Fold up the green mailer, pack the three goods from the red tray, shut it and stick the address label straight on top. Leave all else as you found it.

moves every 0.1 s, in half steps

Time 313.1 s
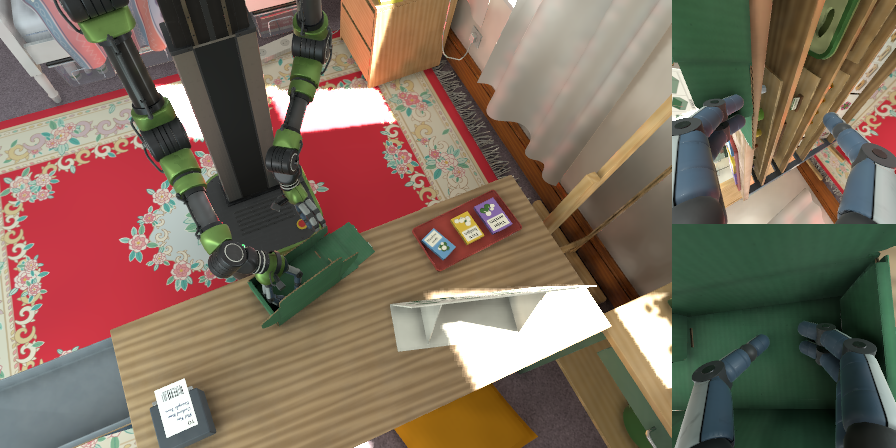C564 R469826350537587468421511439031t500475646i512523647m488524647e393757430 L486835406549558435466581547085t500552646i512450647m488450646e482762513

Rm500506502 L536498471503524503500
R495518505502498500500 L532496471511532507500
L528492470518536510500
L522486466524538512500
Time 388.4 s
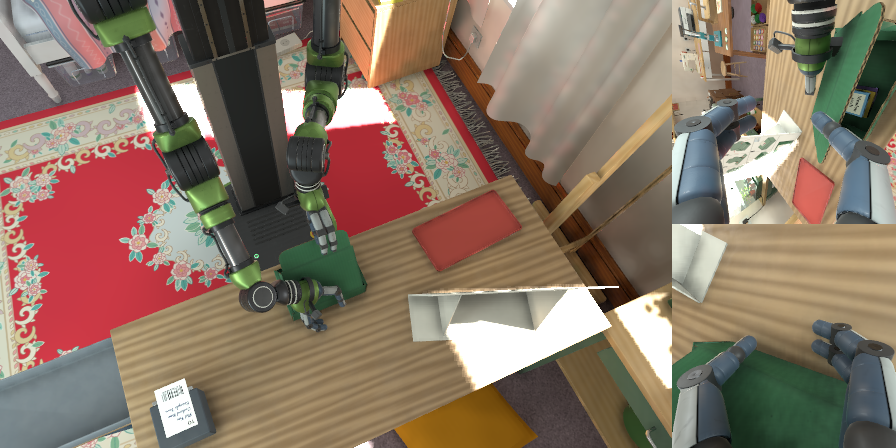C564 R498820336556581481430533436059t500461645i512538647m488538646e419735398 L493769363525566429470575559060t500539645i512463647m488462647e492751474

hold
hold
hold
hold
hold
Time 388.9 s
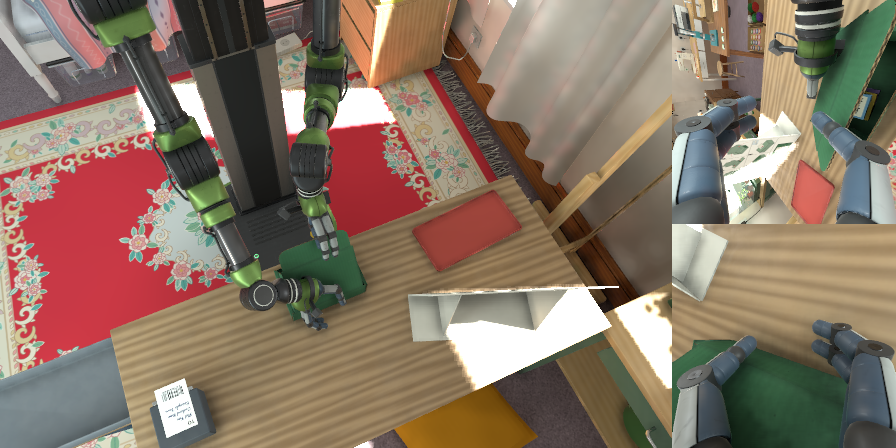C564 R498820336556581481431533436059t500461645i512538647m488538646e419736399 L493770362524567430469574560060t500539645i512463647m488462647e493751472

hold
hold
R502504500
hold
R502504500
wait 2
L493514513506500501500
L489528522511502505500
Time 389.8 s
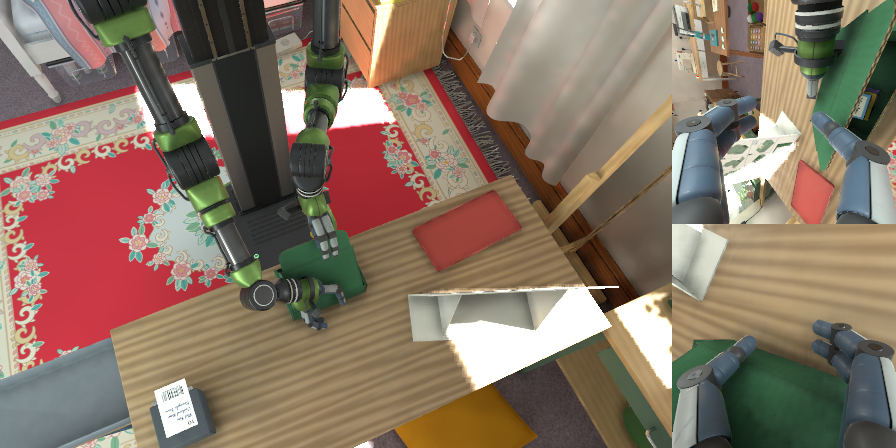C564 R498820336556581481431533436059t500461645i512538647m488538646e419736399 L493770362524567430469574560060t500539645i512463647m488462647e492751472

L485540529517502506500
L484544531517502508500
L487548528515500506500
L488552524515500506500t500499500i500501500m500501500
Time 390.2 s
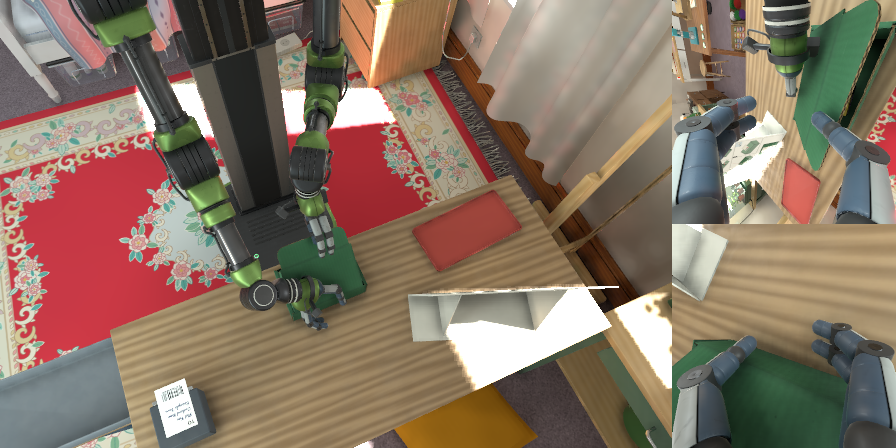C564 R498820336556581481431533436059t500461645i512538647m488538646e419736399 L490777367521574436466566567060t500539645i512463647m488462647e493751473

L491556519515500506500
L495560513517502508500t500497500i500502500m500503500
L499562506519502509500t500496500i500504500m500503500
L500560500519502509500t500491499i500508499m500508499
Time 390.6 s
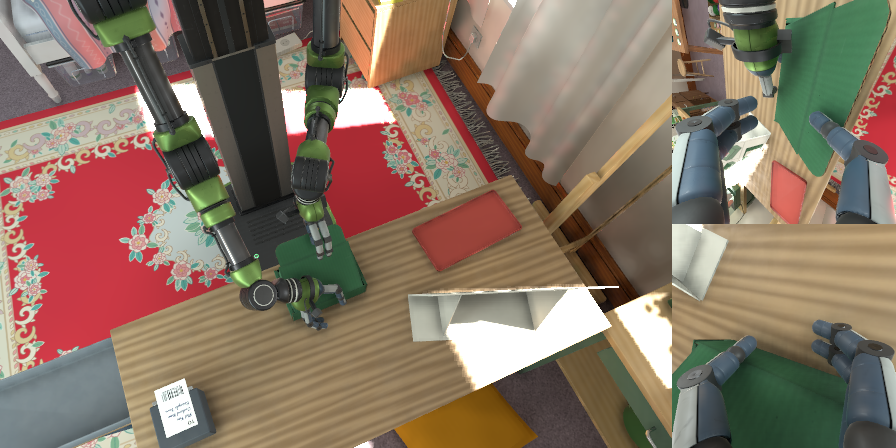C564 R498820336556581481431533436059t500461645i512538647m488538646e419736399 L489787369518581444464558573054t500536645i512464647m488464647e493751472

L500544498t500501500i500501500m500501500
Lm500499500
R500504500 L500510502502500500500t500507501
Lt500505501i500498500
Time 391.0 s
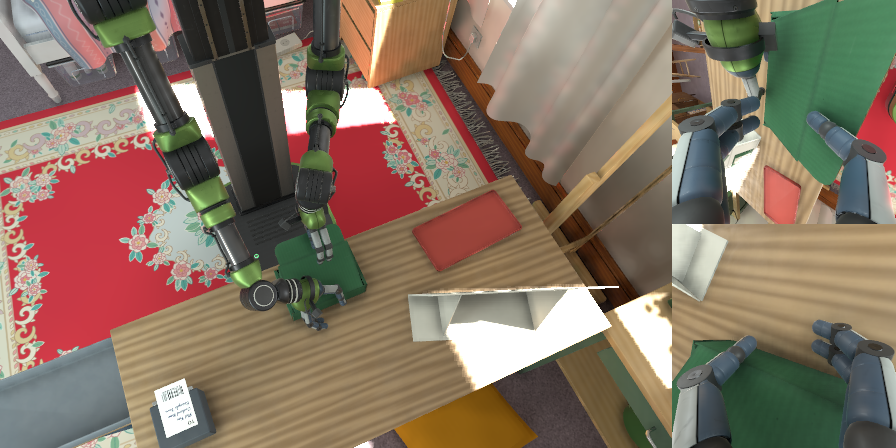C564 R498820336556581481431533436059t500461645i512538647m488538646e419736399 L489792369515584448463553576051t500534645i512466647m488466647e493751470

Lt500505501
hold
hold
L500482502493500496500t500499500i500501500m500501500
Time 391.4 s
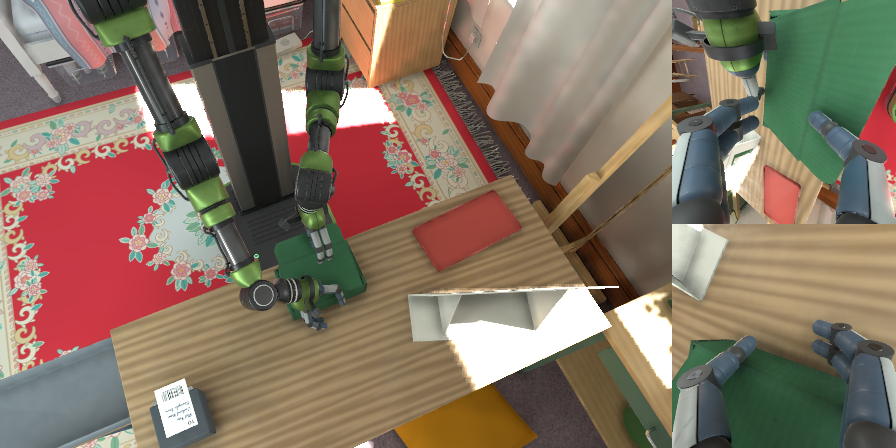C564 R498820336556581481431533436059t500461645i512538647m488538646e419736399 L489793369515585449463553577054t500536646i512465647m488466647e493750470

L498464501485500492500t500493498i500505499m500505499
L498448501480500489500t500487497i500510498m500509498
L498446501479500487500t500487497i500510498m500510498
L498444501479500487500t500488498i500510499m500510499
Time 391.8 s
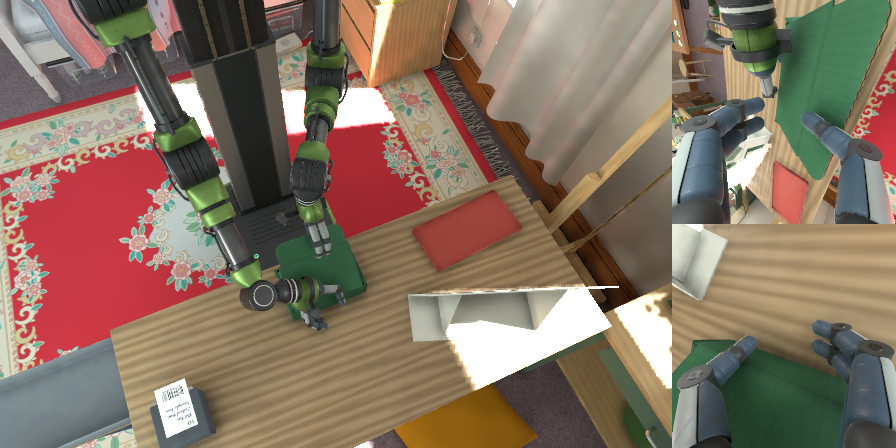C564 R498820336556581481431533436059t500461645i512538647m488538646e419736399 L489785369520579441466562571035t500525643i512473645m488473645e493751473

L497444503479498487500t500489498i500510499m500510499
L497444505478498489500t500491498i500509499m500509499
L496444509478498489500t500495499
L491452522480500491500t500508504i500496502m500496502
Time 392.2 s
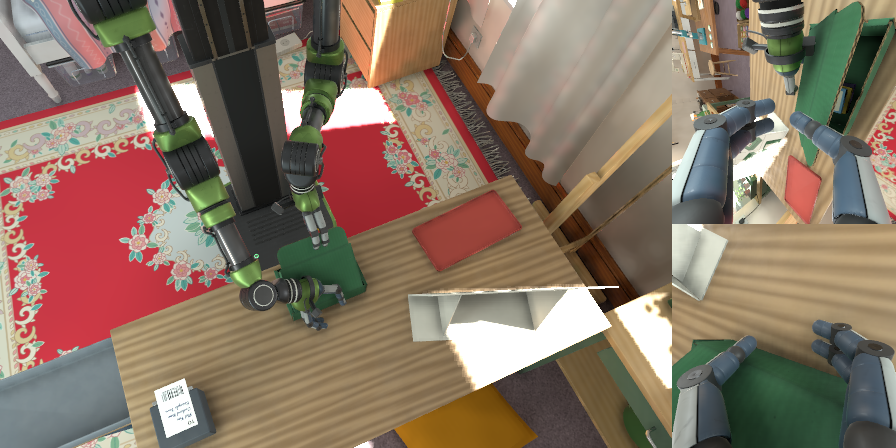C564 R498820336556581481431533436059t500461645i512538647m488538646e419735399 L489775369525569432471572563014t500514641i512483644m488483644e492752478

L482462539483500492500
L478480548489500495500
L474500549495500497500
L474526539501500496500
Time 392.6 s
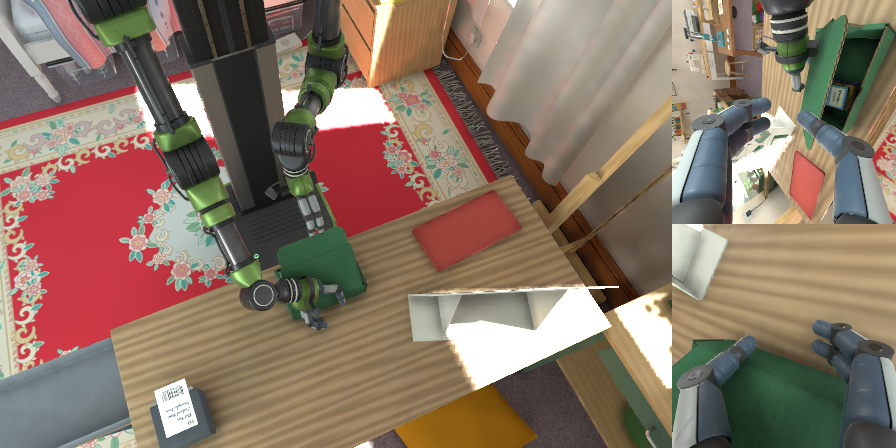C564 R498820336556581481431533436059t500461645i512538647m488538646e419736399 L486770376528563427474578557029t500523646i512478646m488478646e493752486

L477542527505500495500t500501500
L484536515
L492522506
hold
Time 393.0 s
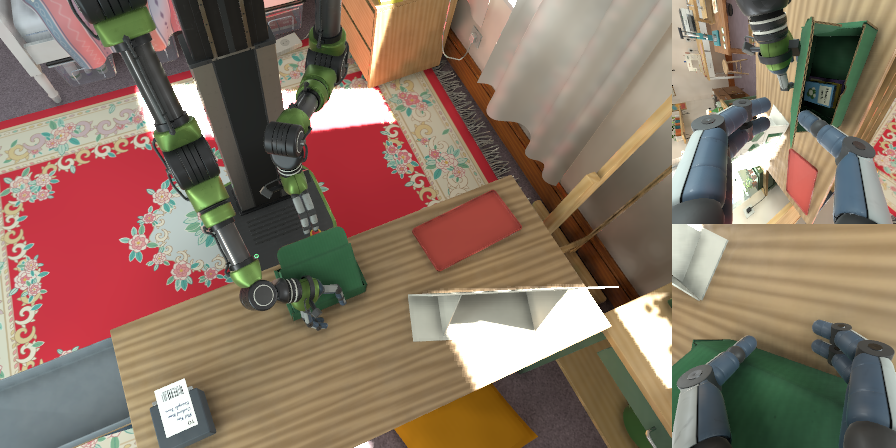C564 R498820336556581481431533436059t500461645i512538647m488538646e419735398 L483776379529564429475577559030t500524646i512478646m488478646e494753488

hold
hold
L497516503496500499500t500497500i500502500m500502500
L495532503493500496500t500496499
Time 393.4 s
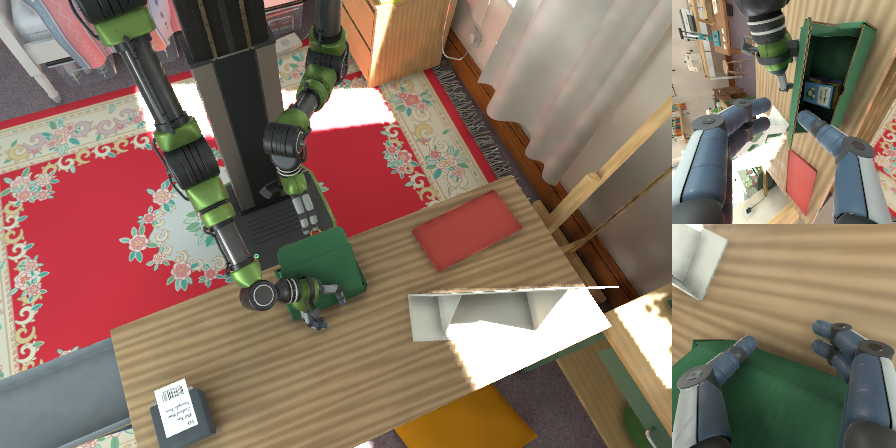C564 R498820336556581481431533436059t500461645i512538647m488538646e419735399 L483777379529563428475578558028t500523646i512478646m488478646e494753489

L493542502491500496500t500497500i500503500
L496542499491500496500t500495500i500504500m500504500
L500534492493500496500i500504500
L503530486494500499500t500495500i500504500m500504500
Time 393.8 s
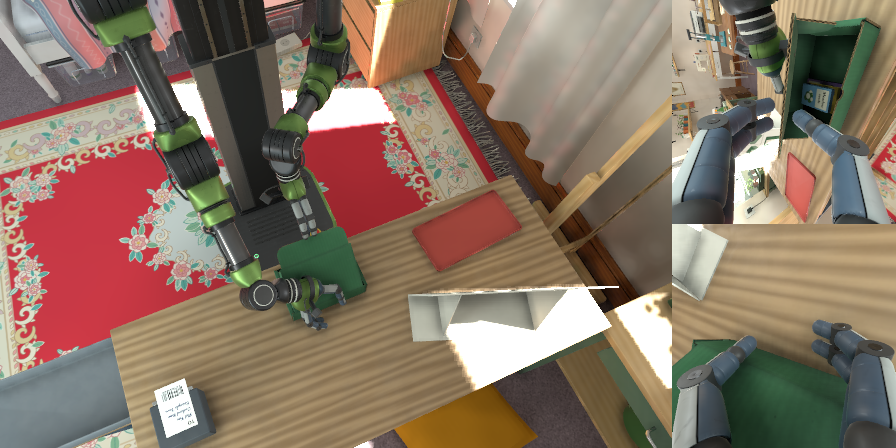C564 R498820336556581481431533436059t500461645i512538647m488538646e419735399 L482783378531559425477581554019t500518645i512482646m488482646e495753491

L506526483i500504500m500504500
L509524481t500498499i500501500m500501500
L505516487t500492497i500506498m500506498
Lt500498500i500501500m500501500
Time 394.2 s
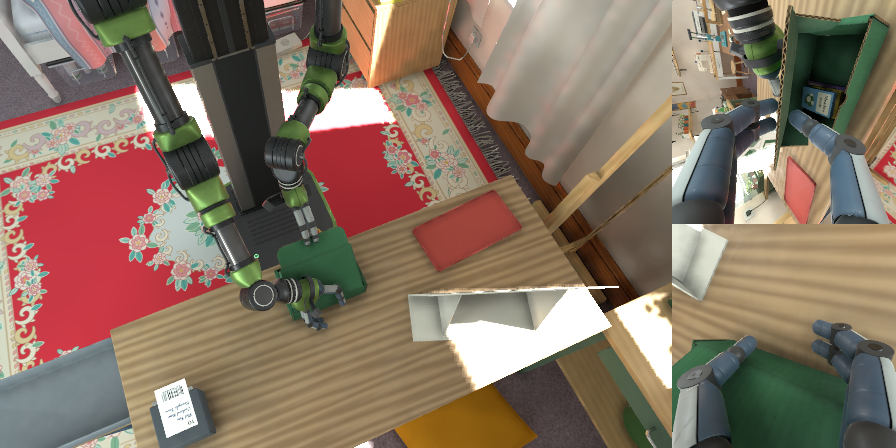C564 R498820336556581481431533436059t500461645i512538647m488538646e419735398 L483787375531558425477581554009t500512644i512487646m488486645e494753490

Lt500494498i500505499m500504499
Lt500494498i500505499m500505499
Lt500489495i500510497m500509497
Lt500490495i500510496m500509496
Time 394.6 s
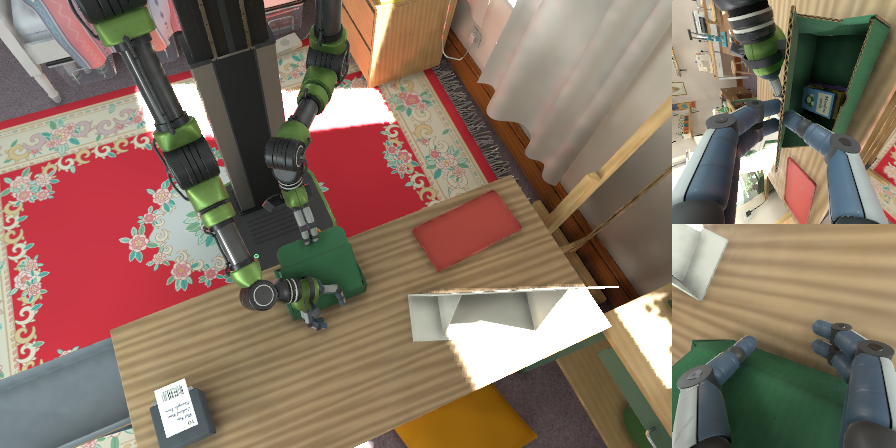C564 R498820336556581481431533436059t500461645i512538647m488538646e419735399 L483787375531558425477581553000t500506642i512491645m488490644e494753490

Lt500491496i500510496m500509497
Lt500491496
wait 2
L498510508485500492500t500491496
L495518513472500487500
L493528519461500482500
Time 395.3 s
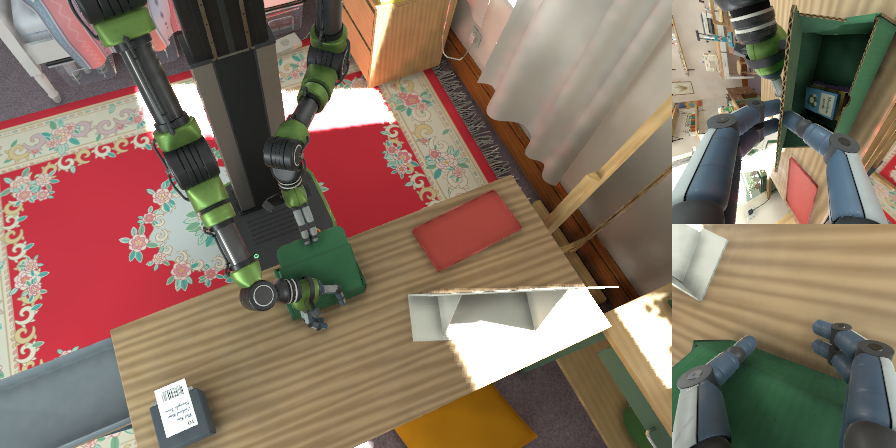C564 R498820336556581481431533436059t500461645i512538647m488538646e419735399 L483787375533552421480585548000t500506642i512491645m488491645e495752493

L493530519455500481500
L493530519453500483500
L494532517455502483500i500510496m500509496
L492532515455502481500
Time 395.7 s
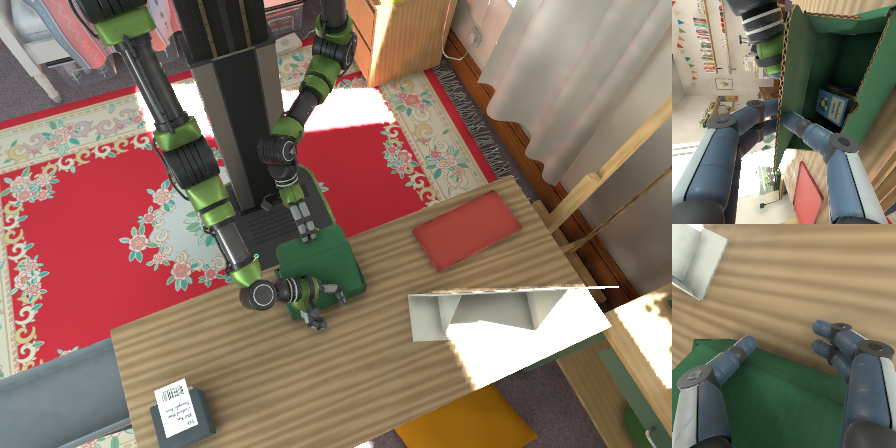C564 R498820336556581481431533436059t500461645i512538647m488538646e419735398 L482791378538527411489596525000t500505642i512491645m488490645e500752501

L492534515455502481500
L493536513455500481500
L495536511455502481500
L497534503455502481500
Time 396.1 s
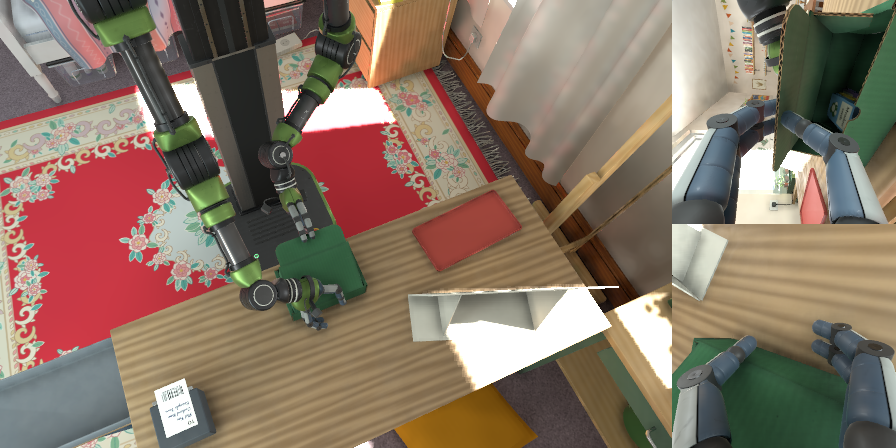C564 R498820336556581481431533436059t500461645i512538647m488538646e419735398 L482796380539499408501600499000t500505641i512490645m488490645e501752501

L499532498457502483500
L499522496468502488500
Lt500493497i500512495m500511495
hold
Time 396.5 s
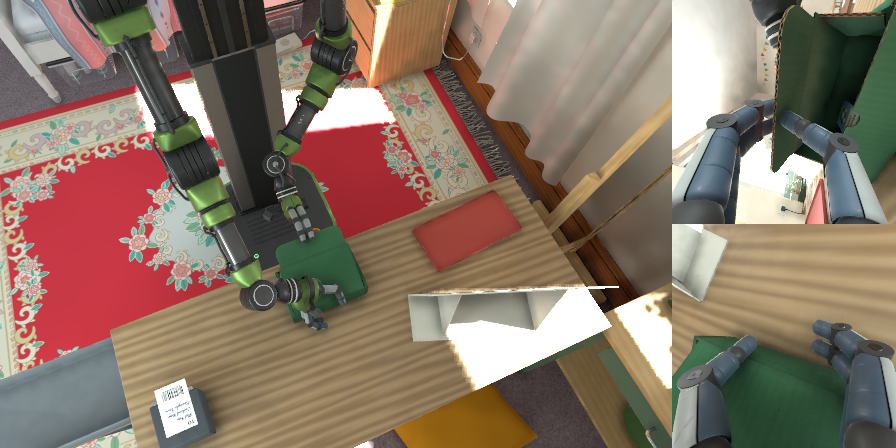C564 R498820336556581481431533436059t500461645i512538647m488538646e419735398 L481799380537478410509598479000t500504641i512489646m488489645e498752496

Rt500499501
hold
hold
L505506489493498496500
Rm500501501 L509510480485498494500t500494498i500513494m500512495
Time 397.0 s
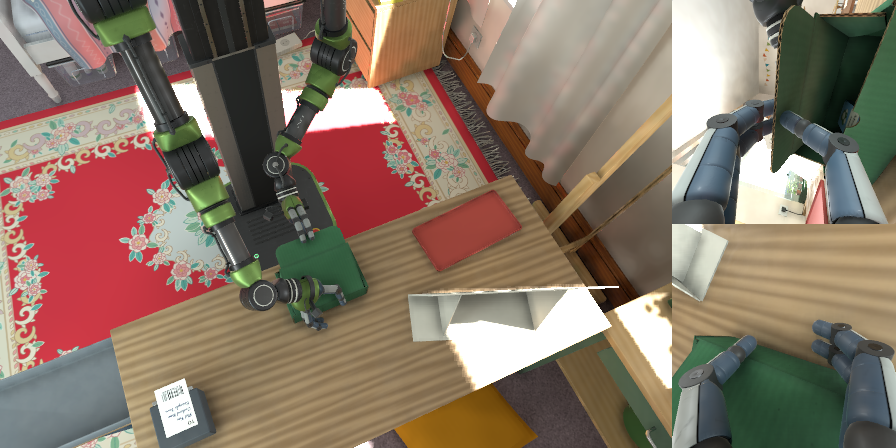C564 R498820336556581481431533436060t500461646i512538647m488538646e419735398 L482799380537476410509597478000t500504641i512489646m488489645e498752496

L513512472480498491500
L513510470479498493500
L510508474t500497500i500515493m500515494
Rm500499500 Lt500500501i500517492m500516492
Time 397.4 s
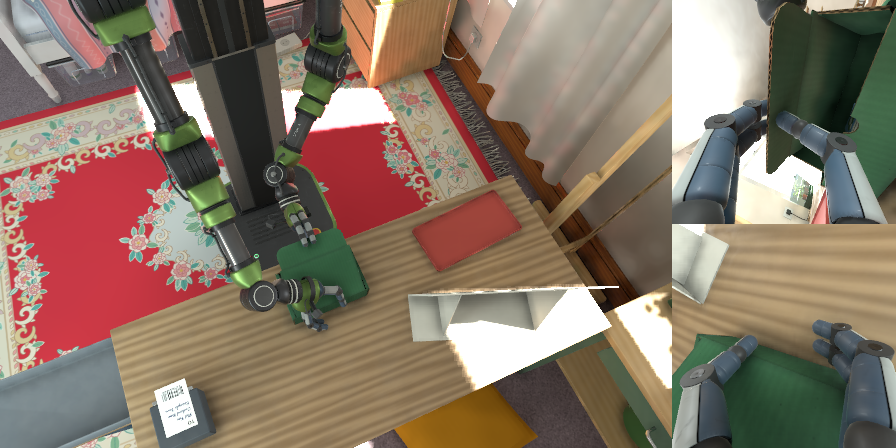C564 R498820335556581481430533436059t500462646i512538647m488539647e420734397 L483800376536465414513594468000t500500639i512487646m488487646e494753489

Rt500497499
Rm500499499
hold
hold
Rt500497500m500499500 L507498489495500497500
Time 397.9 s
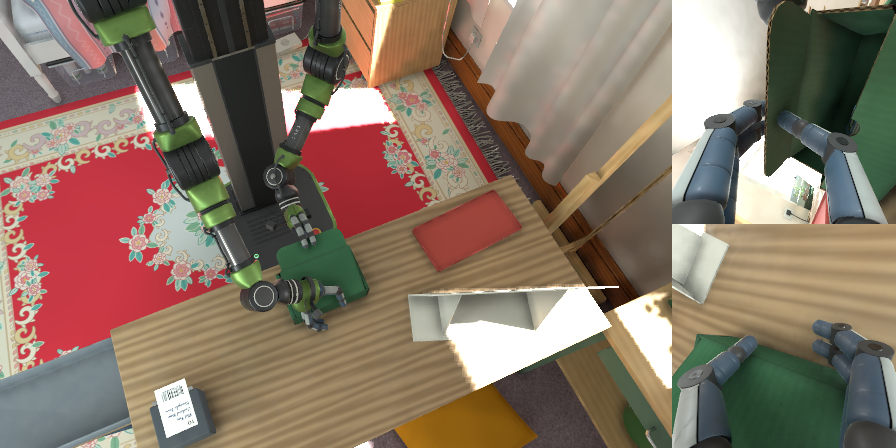C564 R498820335556581481430533436059t500462645i512538647m488538646e420734397 L483800376536464414514593467000t500502640i512488646m488487646e494753488

L507494487489500495500
Rt500496500 L508492485485498494500t500500502m500517493
L508492485483498494500
L508492485483498494500
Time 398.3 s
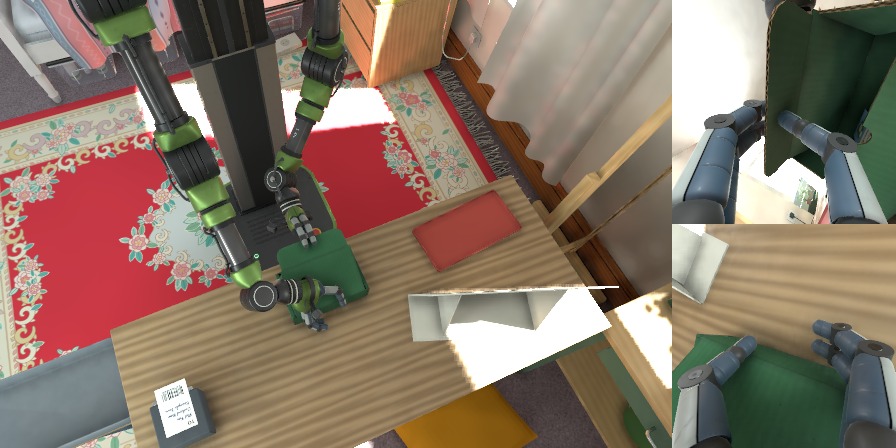C564 R498820335556581481430533436059t500461645i512538647m488537646e420735397 L483799375535457417516590461000t500503641i512488646m488487646e492752486

L508492485485500494500
Rm500501500 L508492483487500495500
L508494483491500496500
L508496485493498496500
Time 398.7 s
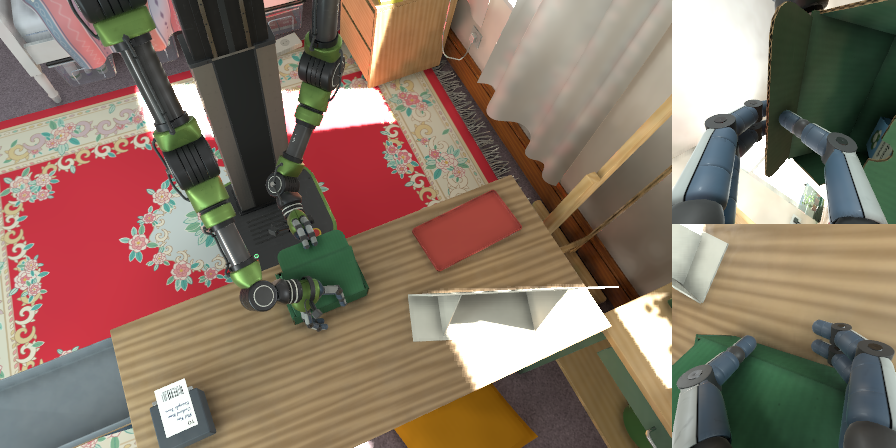C564 R498820335556581481430533436060t500461645i512538647m488538646e420735398 L484797373533450420519587454000t500503642i512488646m488488646e490752482

hold
hold
hold
hold
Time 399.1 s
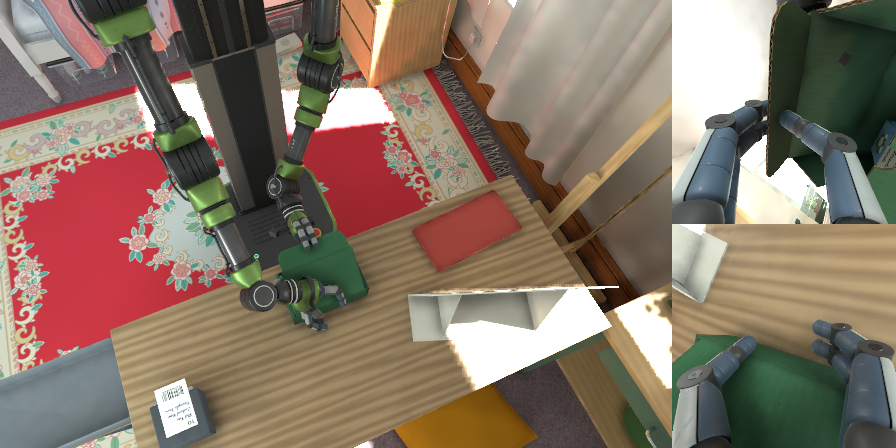C564 R498820335556581481430533436060t500461645i512538647m488538646e420735398 L485796372533448421520586452000t500504642i512489646m488489646e490752480

L503510497503498503500
Rm500501500 L500516498507498504500t500499500i500515493m500514493
L500520500509500504500
L500520500511500505500t500500501i500514494m500513494
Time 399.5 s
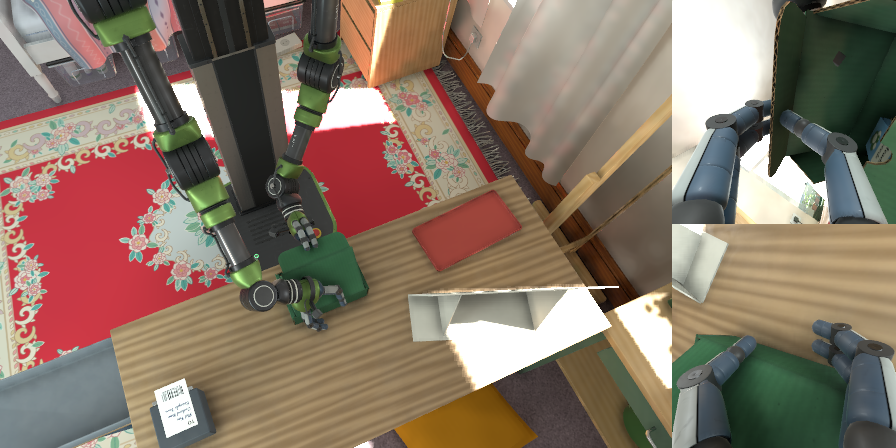C564 R498820335556581481430533436060t500461645i512538647m488538646e420735398 L484798372534451420519587455000t500504642i512490645m488489645e490752481

Rt500497501 L500520500513500505500t500499500i500512494
L500520498513498505500i500511495m500511495
L502520499515498506500t500497499
L503518497517500506500m500509496
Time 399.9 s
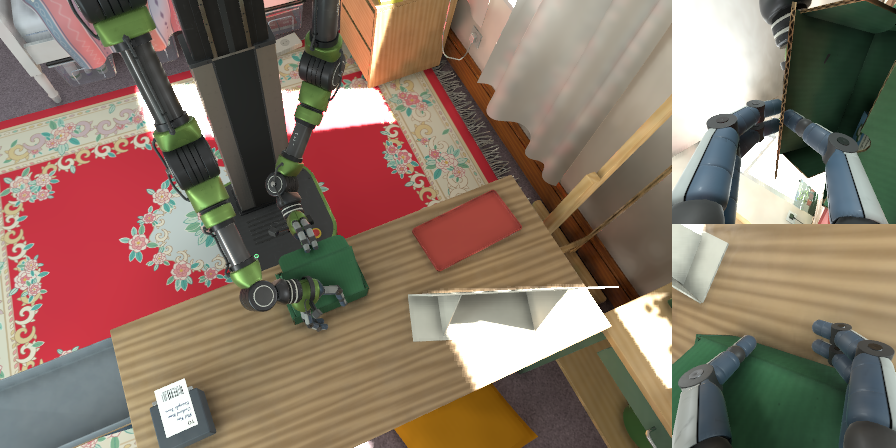C564 R498820336556581481430533436060t500461646i512538647m488538646e419735398 L484801373535458416516591461000t500507643i512491645m488491644e491752483

Rt500497500 L503518495519500507500t500496498i500509496
L504516493519500509500
Rm500501501 L504512493t500495498
Li500508497m500508497
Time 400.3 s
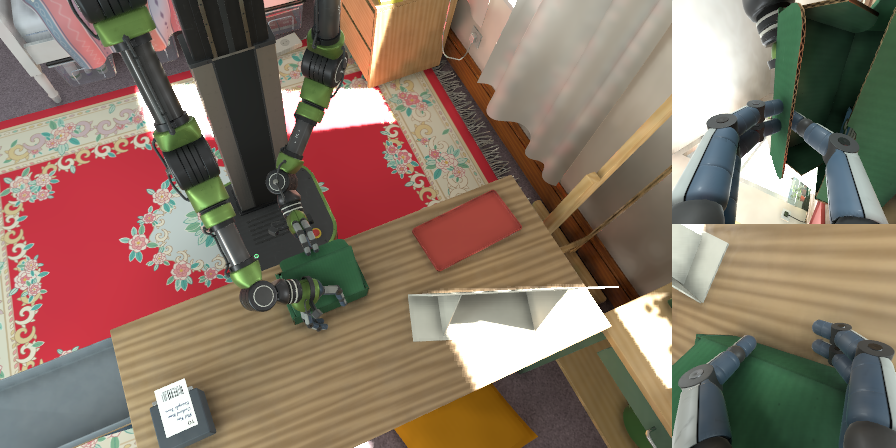C564 R498820336556581481430533436060t500461646i512538647m488538647e419735398 L485803372536468413512595470000t500508644i512491644m488491644e492752486

Lt500493497
Lm500507497
hold
Rt500497499m500499499
L500506498508498502500t500496499i500504499m500504499
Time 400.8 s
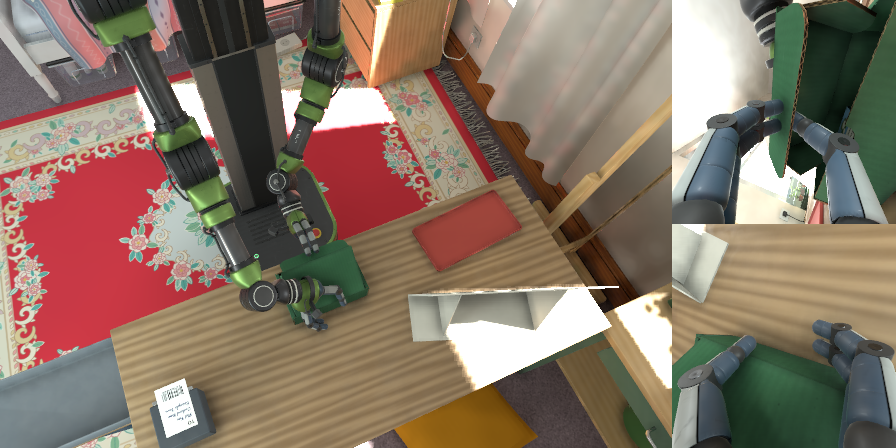C564 R498820336556581481430533436061t500461645i512538647m488538647e419735398 L485803372536468412512595471000t500508644i512491644m488491644e492752486

L500510498517498506500t500501500i500501500m500501500
L500512500526500510500t500502500i500499500m500499500
Rt500498500 L500512500532500514500t500503500i500498500m500498500
L500508500536500515500t500500499i500501499m500501499
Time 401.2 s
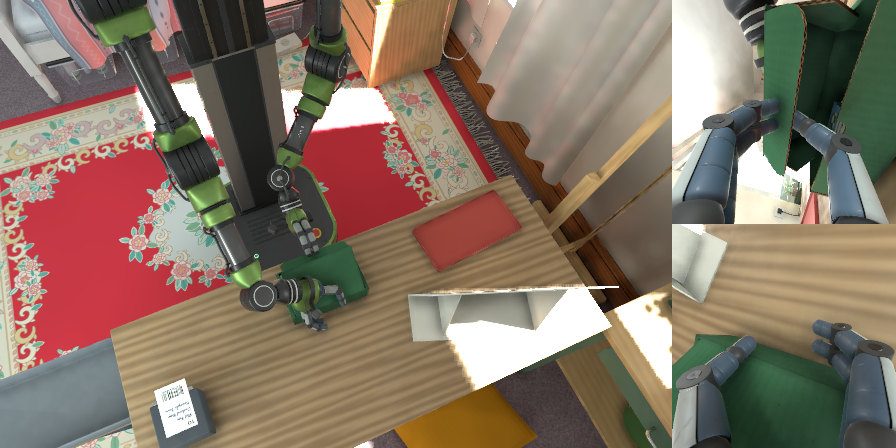C564 R498820336556581481430533436060t500461645i512538647m488538646e419735398 L485805372538483409507599484008t500511645i512486646m488486645e494753490

L500506500541500518500t500501500i500501499m500501499
L500502502545500519500t500510500i500494500m500494500
Rt500498501 L500502502549500520500t500512500i500493500m500492500
L500500502552500523500t500512500i500492501m500491501
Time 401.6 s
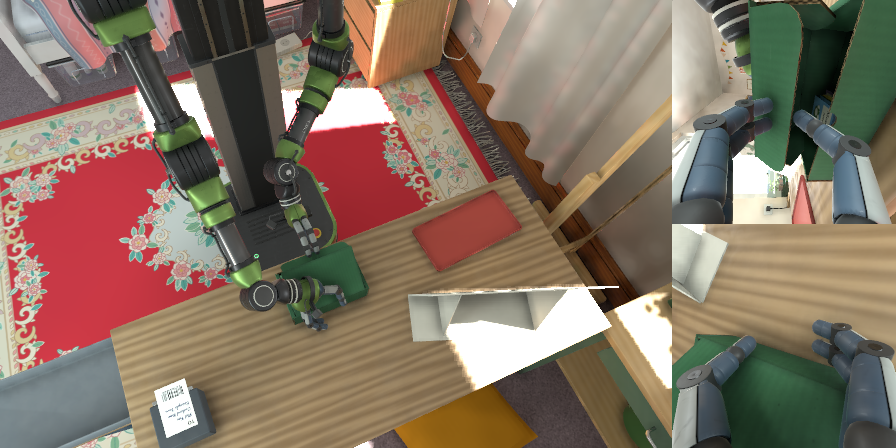C564 R498820336556581481430533436060t500461645i512538647m488538646e420735398 L485805372539510408497600509025t500521645i512479646m488479645e496752494

L500496502552500523500t500505500i500494501m500493501
L498494501554500523500t500500501m500495501
L498492500552502523500m500498501
L499490498550502522500t500497501i500503501m500503501
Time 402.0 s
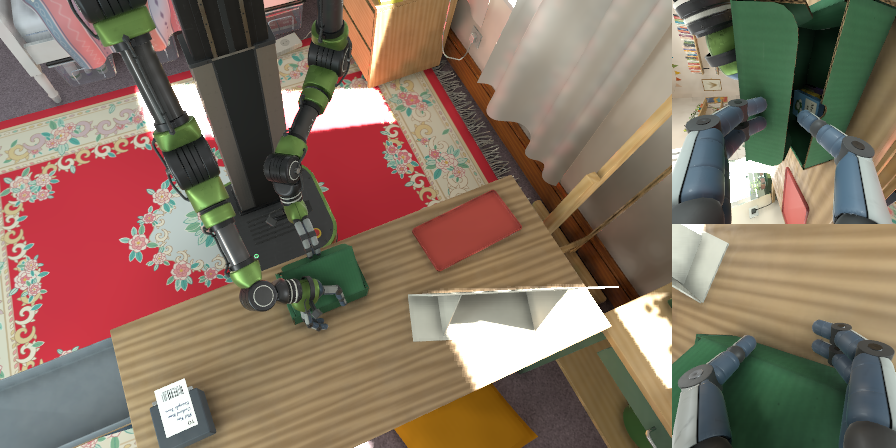C564 R498820336556581481430533436060t500461646i512538647m488538646e419735398 L484805373536540416484591537033t500523646i512474646m488474646e496752494

L499490496545502519500t500497500
Rt500498500 L499490496534500514500t500498499m500500501
L499492494522500511500t500491497i500505499m500505499
L500496492509500506500t500485495i500509497m500509497
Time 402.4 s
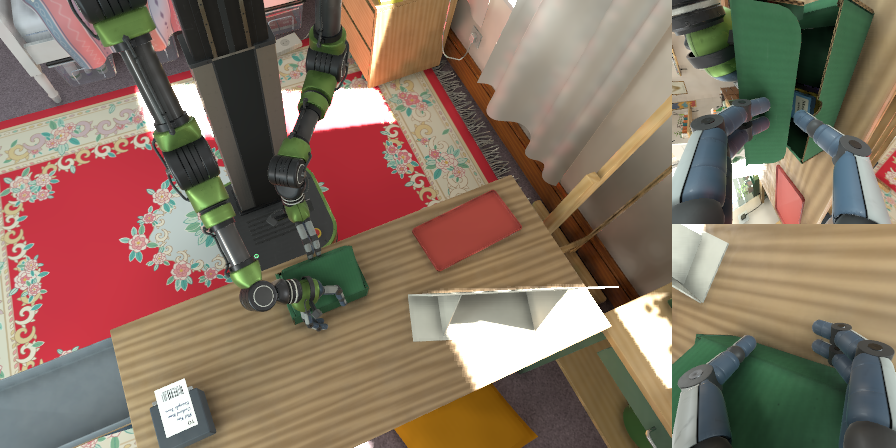C564 R498820336556581481430533436060t500461646i512538647m488538646e419735398 L484803373532557424478582552022t500517644i512478646m488478646e494753489

L502496492501502502500t500479491i500515495m500515495
L502498492493502496500t500485493
L501500494483502494500t500487494i500512497m500512497
L499502496481500493500t500492497i500509498m500509498
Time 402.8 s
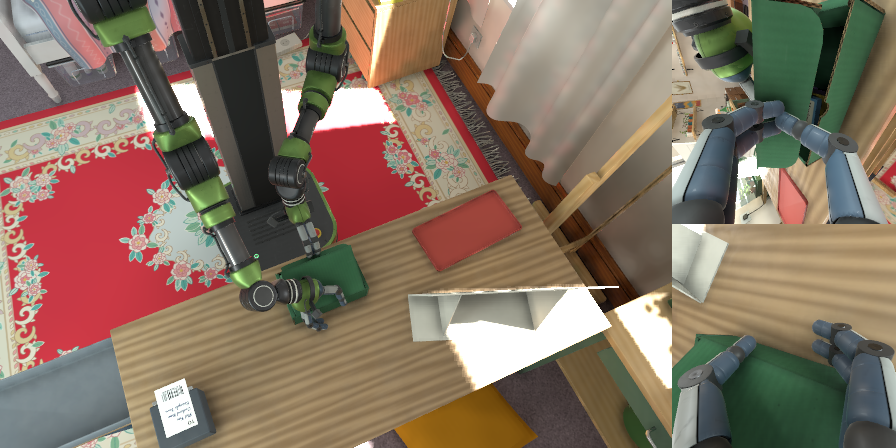C564 R498820336556581481430533436060t500460646i512538647m488538646e419735398 L485803372533552421480585548000t500499637i512492641m488492641e494753489

Rm500500501 L499502498t500494499i500506500m500506500
Lt500499501i500501501m500501501
L499502498498502500500t500513508i500494505m500494505
Lt500511506i500493504m500493504
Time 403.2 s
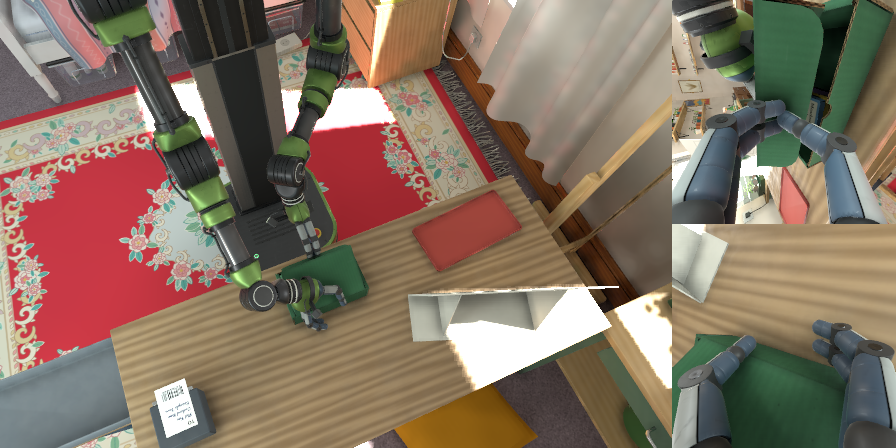C564 R498820336556581481430533436061t500460646i512538647m488539647e419735398 L485802372534549419481587545000t500505642i512492644m488492644e495753491

Rt500499500m500499500 L499502498t500508504i500495503m500495503
Rt500499499 Lt500505502i500497503m500497503
Rm500499499 Lt500504502i500497503m500497503
Lt500503501
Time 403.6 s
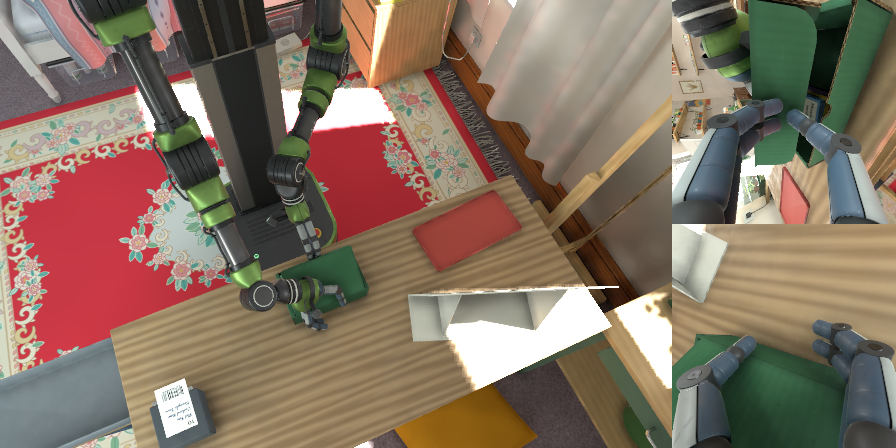C564 R498820336556581481430533436060t500461645i512538647m488538647e419735398 L485802372534548419481588545005t500512646i512490646m488490646e495753491

Rt500499500 Li500497502m500497502
Li500497502m500497502
Lm500497502
hold
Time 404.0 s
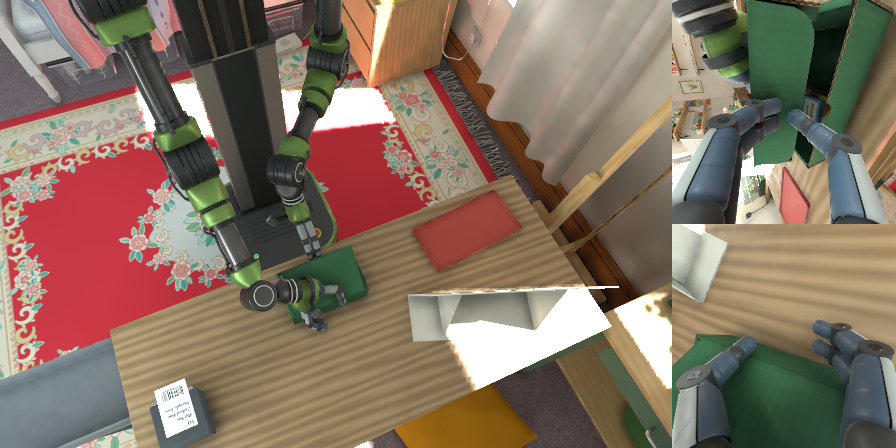C564 R498820336556581481430533436060t500461645i512538647m488538646e419735398 L485802372534548419481588544007t500513646i512489647m488489647e495753491

Rt500499501 Li500497501m500497501
hold
L499500496496500499500t500503500i500494501m500494501
L499500496489500495500i500494501m500493501
L499498496483502494500t500505500i500491500m500491500
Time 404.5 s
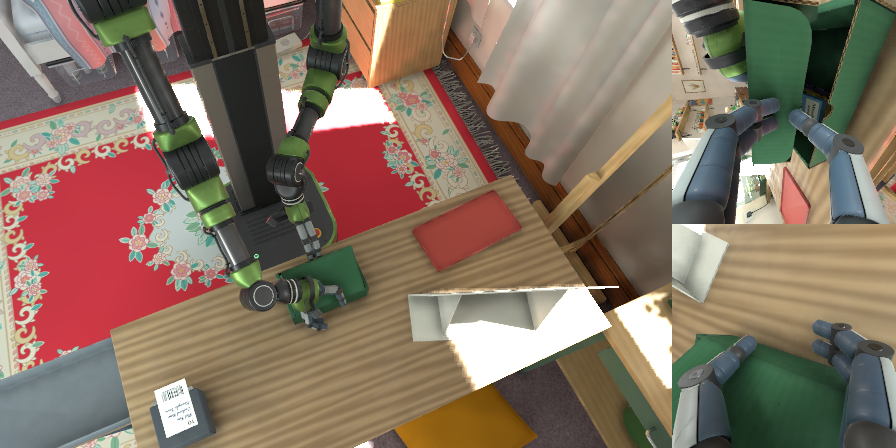C564 R498820336556581481430533436060t500461646i512538647m488538646e419735398 L485802371535546418482589542012t500515646i512486647m488486647e495753491

L499498498481502493500i500492500m500492500
L499496496485502494500t500505500i500491500m500491500
L499494496492500498500
L502494492501500502500t500505500i500493500m500493500
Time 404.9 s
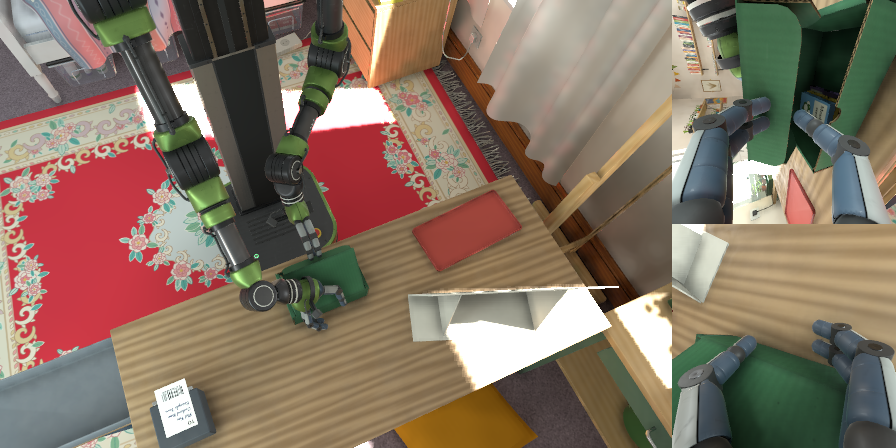C564 R498820336556581481430533436060t500461646i512538647m488538646e419735398 L485801371536537414486593534027t500520646i512477647m488476647e495752493

L502494492507500504500
Rm500500501 L502494490513502505500t500505500i500495499m500495499
L503496488517502508500
L506496485522500509500t500503500i500497500m500497500
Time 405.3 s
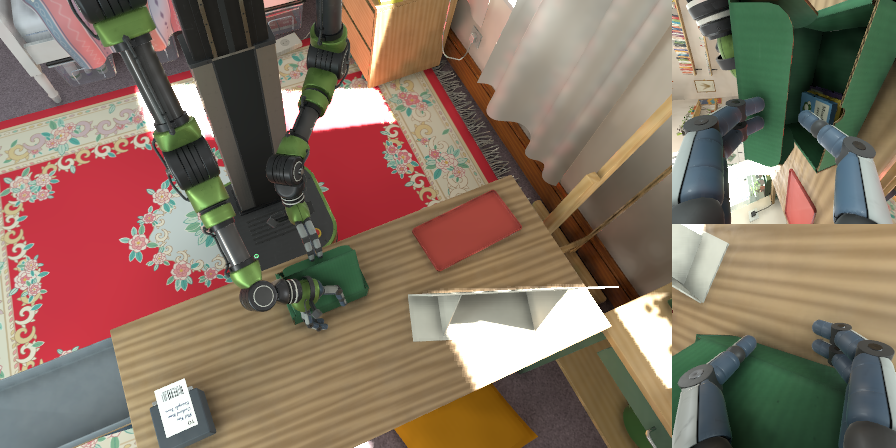C564 R498820336556581481430533436060t500461646i512538647m488538647e419735398 L486800370535543417483590539037t500525646i512471646m488471646e495753491

L506498483532500514500i500499500m500499500
L507500481538500515500i500502501m500502501
L507504481539502518500i500503501m500503501
Rt500499499m500499499 L503510486533502516500t500499500i500503501m500503501
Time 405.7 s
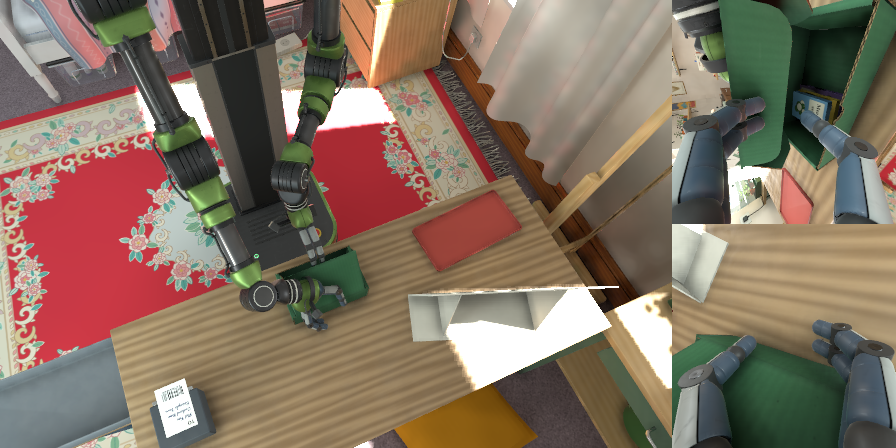C564 R498820336556581481430533437060t500461646i512538647m488538647e420735398 L487800367532559426477580555037t500527646i512473646m488472646e493752483

L499518494i500504501m500504501
L498524501509500504500t500493498i500502500m500502500
L496530509498500500500t500485495i500507498m500507498
L493528511t500485496i500508498m500508498
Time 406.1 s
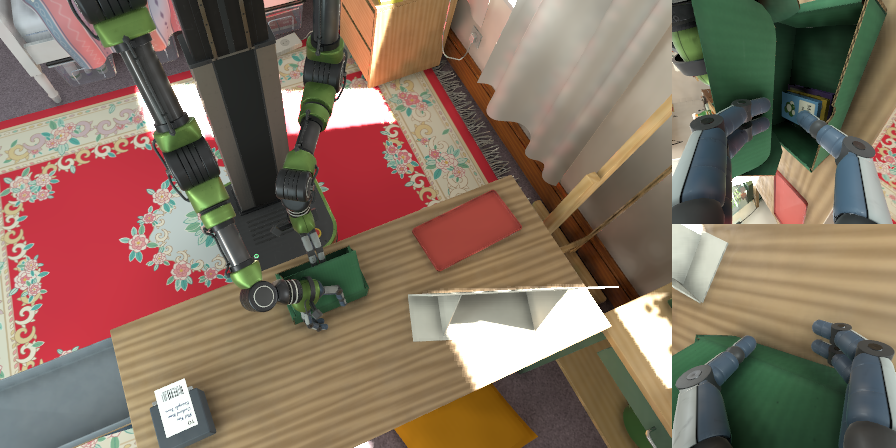C564 R498820336556581481430533437060t500461645i512538647m488537646e419735398 L487804367529566431474575561024t500520644i512479645m488478645e492752480

Rm500501500 L492528515t500490497i500507498
Rt500499501 L493524511t500509503i500496502m500496502
L496516507t500512504i500493503m500492503
L498508501502500500500i500491503m500491503
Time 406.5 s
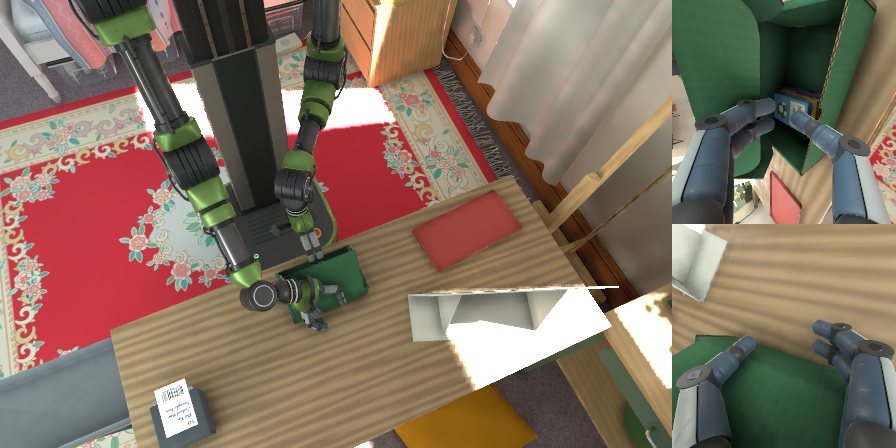C564 R498820336556581481430533436061t500460645i512538647m488538646e419735398 L486808369529565430475576560021t500519644i512481645m488481645e492752482

Li500493502m500493502
Li500494502m500494502
Rt500500501 L500500500
Rt500501500m500501501
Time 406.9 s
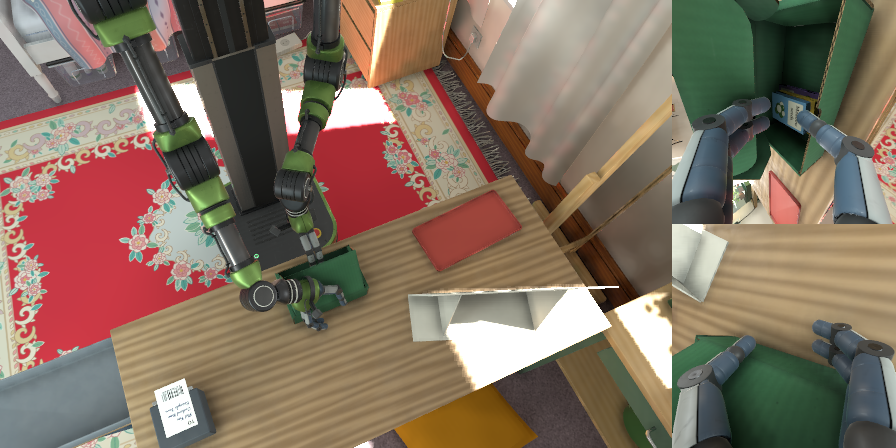C564 R498820336556581482430534436061t500460646i512538647m488538646e419735398 L486808369530566431474575561029t500523645i512477647m488477647e492752481

Lt500501500i500496501m500496501
L496498509
L493496521501500502500t500501500m500496500
Rm500499500 L487494536t500509500i500487500m500487500
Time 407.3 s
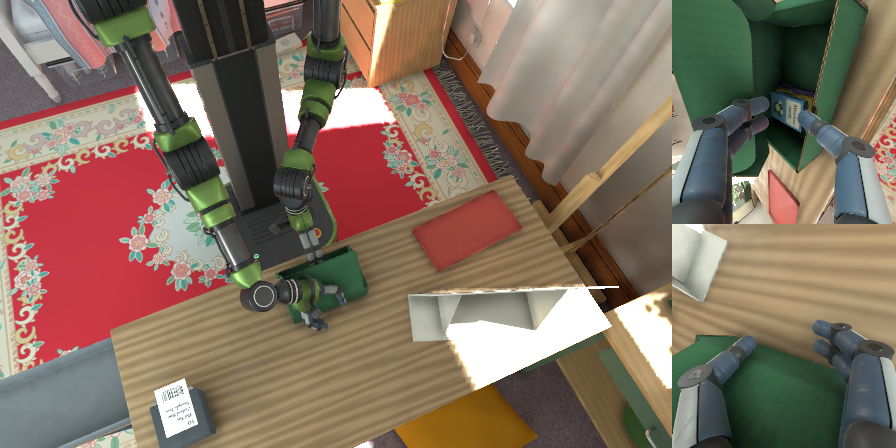C564 R498820336556581482430534436061t500461646i512538647m488539647e419735398 L485808371529566431474575561032t500524646i512475648m488475647e493752482

L485494546t500510500i500485499m500484499
L481494555i500485499m500485499
L477494560t500504500i500489499m500489499
L474492566
